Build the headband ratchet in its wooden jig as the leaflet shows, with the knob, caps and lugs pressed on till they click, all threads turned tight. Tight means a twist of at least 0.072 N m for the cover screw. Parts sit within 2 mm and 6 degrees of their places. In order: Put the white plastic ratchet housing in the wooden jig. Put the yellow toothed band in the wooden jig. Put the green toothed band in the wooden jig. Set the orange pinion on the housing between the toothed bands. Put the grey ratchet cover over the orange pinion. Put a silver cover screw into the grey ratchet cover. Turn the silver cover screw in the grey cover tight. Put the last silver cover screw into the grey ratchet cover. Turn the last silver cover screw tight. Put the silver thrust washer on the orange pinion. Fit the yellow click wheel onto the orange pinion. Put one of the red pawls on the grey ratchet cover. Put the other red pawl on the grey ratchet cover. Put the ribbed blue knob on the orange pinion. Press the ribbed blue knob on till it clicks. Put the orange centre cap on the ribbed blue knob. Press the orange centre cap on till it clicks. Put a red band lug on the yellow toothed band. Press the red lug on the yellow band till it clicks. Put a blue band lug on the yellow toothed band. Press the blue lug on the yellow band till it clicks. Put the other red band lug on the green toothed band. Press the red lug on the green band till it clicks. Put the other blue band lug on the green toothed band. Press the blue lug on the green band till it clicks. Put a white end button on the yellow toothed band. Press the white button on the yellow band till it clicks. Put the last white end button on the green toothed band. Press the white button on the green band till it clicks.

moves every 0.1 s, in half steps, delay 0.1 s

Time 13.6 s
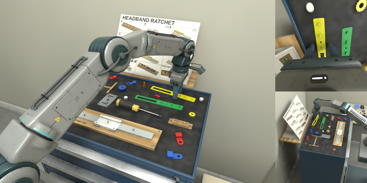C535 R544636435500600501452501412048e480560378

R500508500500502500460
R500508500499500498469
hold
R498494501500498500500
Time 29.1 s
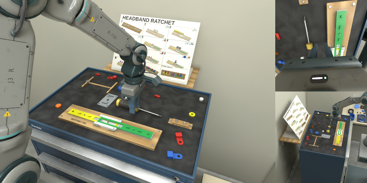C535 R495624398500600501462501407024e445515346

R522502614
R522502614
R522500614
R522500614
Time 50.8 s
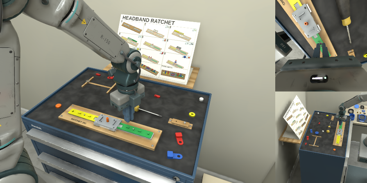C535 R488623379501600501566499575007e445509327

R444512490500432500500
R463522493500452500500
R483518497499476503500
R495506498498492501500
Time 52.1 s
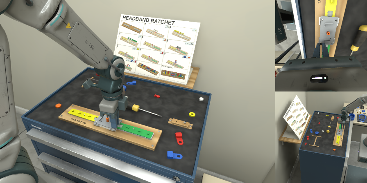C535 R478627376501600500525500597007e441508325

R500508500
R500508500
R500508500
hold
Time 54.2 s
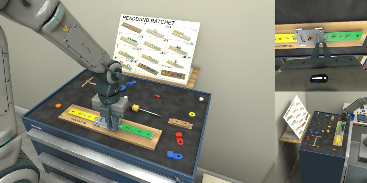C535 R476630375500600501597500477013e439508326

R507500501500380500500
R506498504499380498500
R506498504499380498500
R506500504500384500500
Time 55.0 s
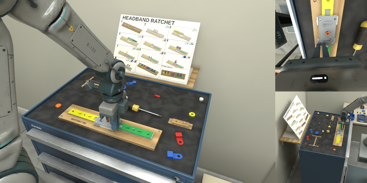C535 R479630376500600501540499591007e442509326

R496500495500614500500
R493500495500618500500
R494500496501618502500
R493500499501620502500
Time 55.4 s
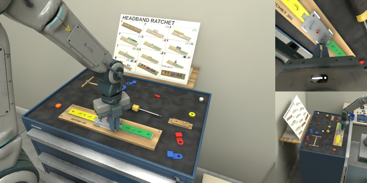C535 R477630375501600501592499539007e440508326

R493500499500620500500
R492500502500616500500
R495500503500596500500
R496500502500570500500
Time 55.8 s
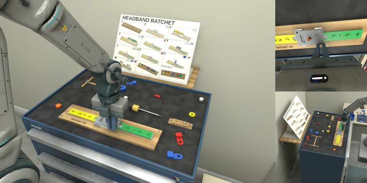C535 R476630375501600501586500448007e439508326

R498500501501538502500
hold
hold
R504500498500450500510
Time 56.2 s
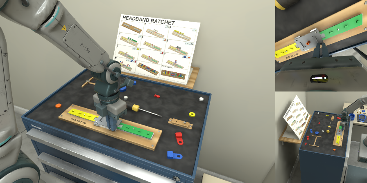C535 R476630375500600501576501435007e439508326

R505500497499400498506
R507502497499382498500
R508500498500380500500
R507500501500380500500
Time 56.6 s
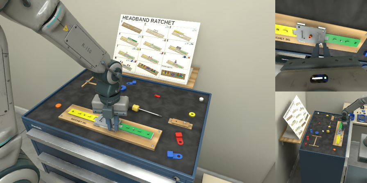C535 R477630375500600501599500510013e440508326

R506500504500380500500
R507500505499380498500
R507500505499386498500
R504500505500406500500
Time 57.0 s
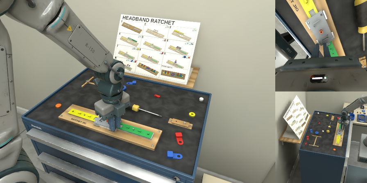C535 R479630376501600501555499583013e441509326

R502500504500438500487
R497500499500512500500
R496500495500582500500
R495500494500614500500
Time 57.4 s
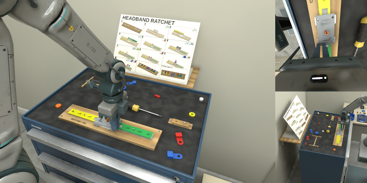C535 R478630376500600501549499587008e442509326

R496500495500620500500
R494500496500620500500
R493500499500618500500
R494500501500618500500
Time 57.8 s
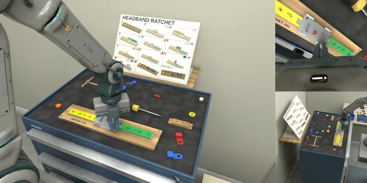C535 R477630375501600500599499517008e440508326

R494500501500616500500
R495500503502596499500
R496500502502562499510
R502500499500488500506
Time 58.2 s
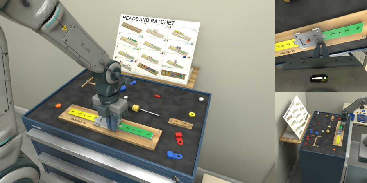C535 R476630375501600501581500441018e438508326

R505500497500418500500
R505500497500386500500
R506500499500380500500
R507500501500380500500
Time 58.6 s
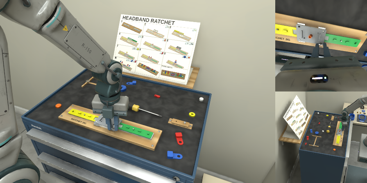C535 R477630375501600501600499499014e439508326

R508500503500380500500
R506500504499382498500
R505500506499386498500
R504500505500404500500
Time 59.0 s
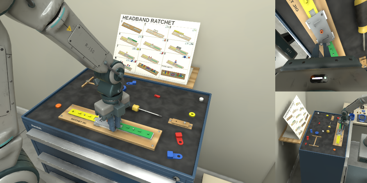C535 R478630376501600501564499577014e441509326

R502500504500438500486
R499500498500512500500
R497500495500582500500
R496500495500614500500
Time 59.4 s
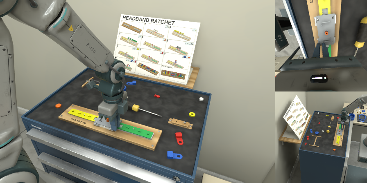C535 R478630376500600501558499582008e441509326

R494500496500620500500
R494500496500620500500
R494500496500618500500
R493500499500618500500
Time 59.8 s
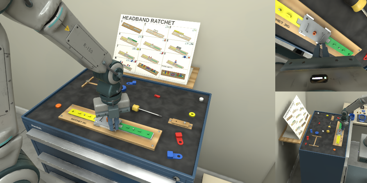C535 R477630375500600501600499506008e439508326

R492500502500616500500
R495500503500596500500
R496500502500570500500
R498500501500538500500
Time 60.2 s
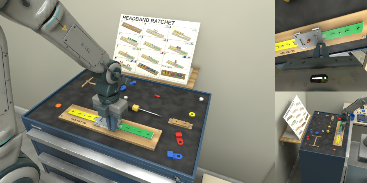C535 R476630375501600500583500444008e439508327

hold
hold
R504500498500450500510
R505500497500400500506
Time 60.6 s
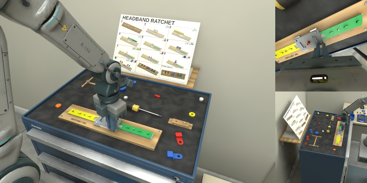C535 R476630375500600500585500447010e439508327

R508500498500382500500
R509500500500382500500
R507500501500382500500
R505498502500380500500
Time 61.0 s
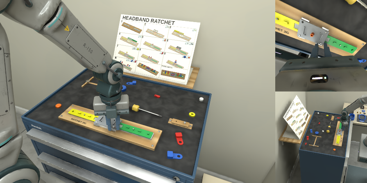C535 R478630375500600501595500532014e440508327

R506498504500380500500
R507500505502384499500
R505500506502404499500
R502500504499438498486
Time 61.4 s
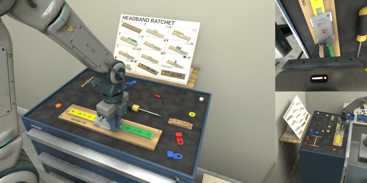C535 R479630376500600501547499588014e441509327

R499500498500512500500
R496500495500582500500
R495500494500614500500
R493500495500620500500
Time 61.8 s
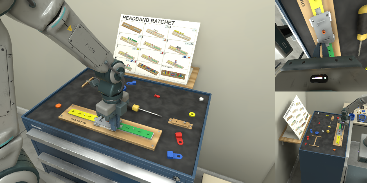C535 R478630375501600501574499567007e440509326

R494500496500620500500
R495500498500620500500
R494500501501620502500
R492500502501614502500
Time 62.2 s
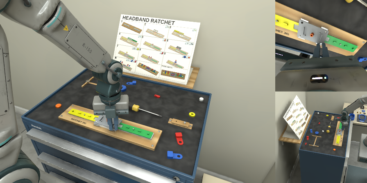C535 R477630375501600501600499494007e439508326

R494500501500594500500
R496500502500562500510
R502500499500490500506
R505500497500418500500
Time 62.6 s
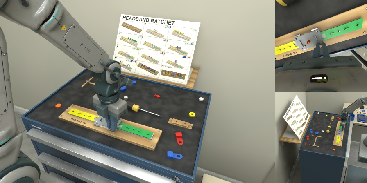C535 R476630375501600501582500442014e438508327

R506502499500386500500
R506500499500380500500
R507500501500380500500
R508500503500380500500
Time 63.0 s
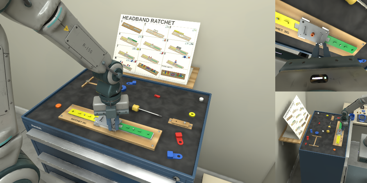C535 R477630375500600501595500532013e440508326

R507500505499382498500
R505500506499386498500
R504500505500404500500
R502500504500438500487e510500493
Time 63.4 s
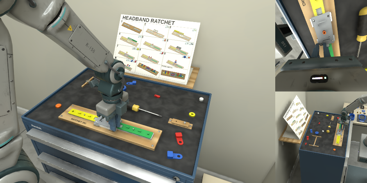C535 R478630376501600500547499588013e441509327

R499500498500512500500
R497500495500582500500
R495500494500614500500
R495500494500620500500
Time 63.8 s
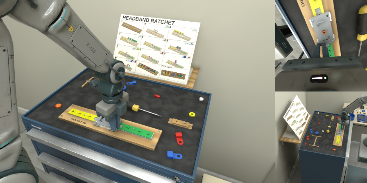C535 R478630375500600500574499567008e441509326

R494500496500620500500
R493500499500620500500
R493500499500618500500
R494500501500614500500
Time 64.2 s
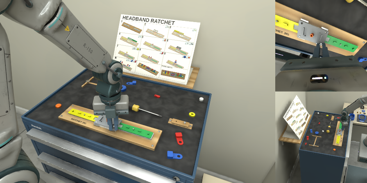C535 R477630375501600500600500495008e440508326

R495500503502596499500
R496500502500570500500
R498500501500538500500
R500500500
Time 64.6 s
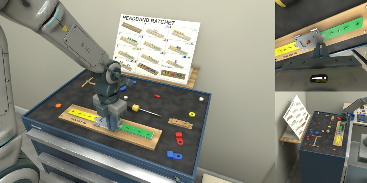C535 R476630375501600500577500437008e439508326

hold
hold
R504500498500450500510
R505500497500400500506
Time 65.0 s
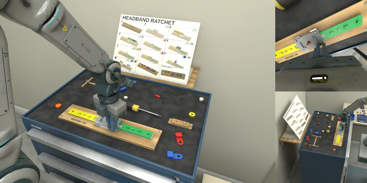C535 R476630375501600501579500439008e439508326

R507500497500382500500
R506500499500382500500
R507500501500380500500
R508500503499380498500
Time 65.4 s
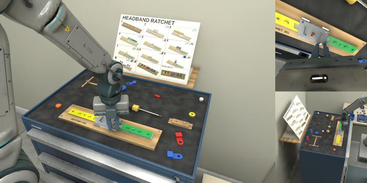C535 R477630375500600501595500532014e440509326

R507500505499380498500
R505500506500386500500
R504500505500406500500
R502500504500438500486
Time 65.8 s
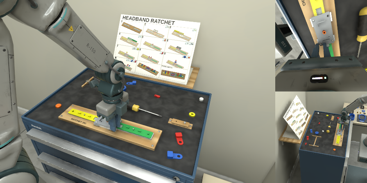C535 R479630376500600501541499591014e442509326

R497500499500512500500
R497500495500582500500
R495500494500614500500
R496500495500620500500
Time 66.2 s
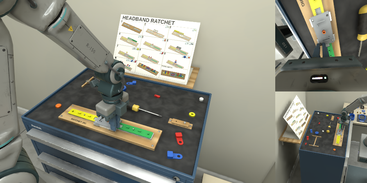C535 R478630375501600501574499567008e441509326

R494500496500620500500
R493500499500618500500
R493500499500618500500
R494500501500616500500
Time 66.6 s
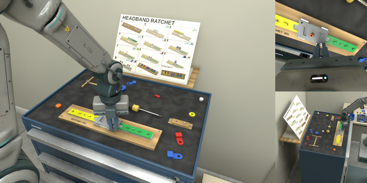C535 R477630375501600500600499495008e440508326

R495500503502596499500
R496500502502562499510
R500500500500488500506
R505500497500418500500
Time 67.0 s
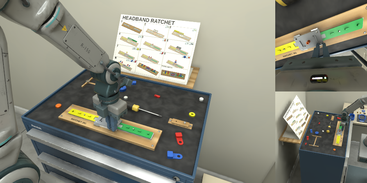C535 R476630375501600501582500442018e439508326

R508500498500386500500
R508498498500380500500
R507500501500380500500
R505500502500380500500
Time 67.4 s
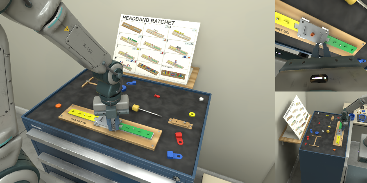C535 R477630375500600501595499532014e440509326

R506500504499380498500
R505500506499386498500
R505500506500406500500
R502500504500438500486
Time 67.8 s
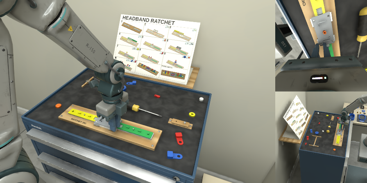C535 R478630376500600501548499588014e441509326

R499500498500512500500
R497500495500582500500
R495500494500614500500
R493500495500620500500
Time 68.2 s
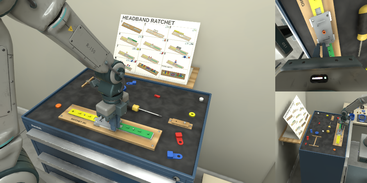C535 R478630376500600501566499575008e442509326

R494500496500620500500
R493500499500618500500
R494500501500618500500
R494500501500616500500
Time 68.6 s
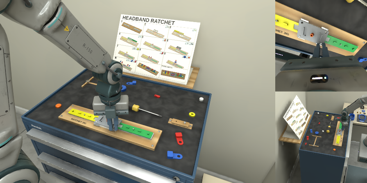C535 R477630375501600501600499495008e440508326

R494500501500596500500
R496500502500570500500
R498500501500538500500
hold
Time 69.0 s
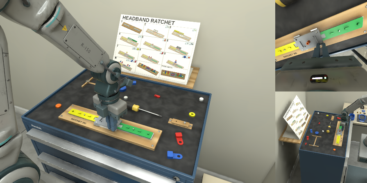C535 R476630375500600500577500437007e439508327

hold
R504500498500450500510
R505500497500400500506
R508500498500382500500
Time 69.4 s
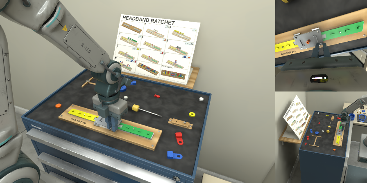C535 R476630375500600500590500456015e439508327

R508500498500382500500
R507500501500380500500
R506500504500380500500
R506500504500380500500
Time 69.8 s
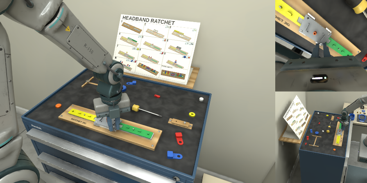C535 R478630375500600501590499543013e440509326

R507500505502384499500
R504498505502406499500
R502498504499440498486
R498500501500512500500
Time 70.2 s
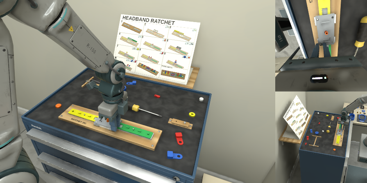C535 R479630376501600501533499594008e442509326

R496502495500582500500
R495500494500614500500
R495500494500620500500
R494502496500620500500
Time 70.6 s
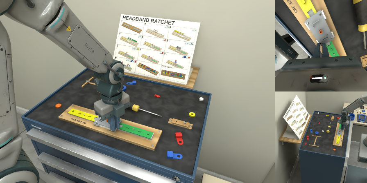C535 R478630375501600501587499548007e440509326

R495502498501618502500
R493500499501618502500
R492500502500616500500
R495500503500596500500
